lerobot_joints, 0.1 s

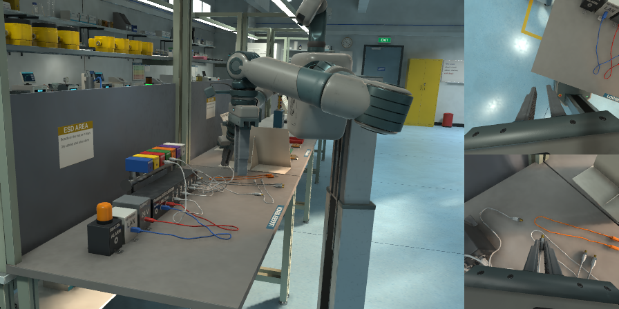R joints 57 86 -100 130 32 -76 130, 355 -567 916, 18 -43 -88, -92 -39 0, 13. L joints 128 99 -116 134 -86 102 -132, 333 496 1149, 0 0 -100, 20 -98 0, 27. Torso joints 852. Base. Camera 392 1532 1405, -3 -98 -21, -100 3 4
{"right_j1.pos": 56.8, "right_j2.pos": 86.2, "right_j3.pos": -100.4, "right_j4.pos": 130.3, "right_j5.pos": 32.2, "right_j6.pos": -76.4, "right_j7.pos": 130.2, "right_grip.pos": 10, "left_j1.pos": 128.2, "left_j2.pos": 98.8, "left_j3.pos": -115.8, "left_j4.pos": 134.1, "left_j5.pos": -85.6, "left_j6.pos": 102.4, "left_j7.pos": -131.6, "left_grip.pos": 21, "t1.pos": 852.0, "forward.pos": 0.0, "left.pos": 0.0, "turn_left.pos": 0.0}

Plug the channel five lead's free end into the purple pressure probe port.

{"right_j1.pos": 59.5, "right_j2.pos": 85.0, "right_j3.pos": -97.5, "right_j4.pos": 136.7, "right_j5.pos": 29.8, "right_j6.pos": -78.4, "right_j7.pos": 116.5, "right_grip.pos": 0, "left_j1.pos": 128.2, "left_j2.pos": 98.8, "left_j3.pos": -115.8, "left_j4.pos": 134.1, "left_j5.pos": -85.6, "left_j6.pos": 102.4, "left_j7.pos": -131.6, "left_grip.pos": 21, "t1.pos": 852.0, "forward.pos": 0.0, "left.pos": 0.0, "turn_left.pos": 0.0}
